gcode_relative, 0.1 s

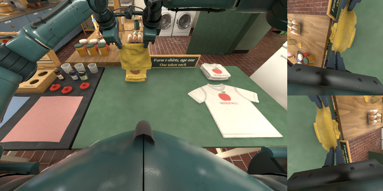R 615 -11 253, 50 13 -86, 86 0 50, 7. L 615 121 248, 49 -12 -86, -87 -1 -49, 5. Base. Head 0 50. Camera 106 0 456, 64 0 -77, 0 -100 0

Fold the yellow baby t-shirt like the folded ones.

T1 G91 G1 X12.2 Y0.1 Z-0.4 A0.0 B-1.8 C0.0 S4.9
T2 G91 G1 X12.1 Y0.3 Z-1.0 A0.0 B-1.8 C0.0 S2.5
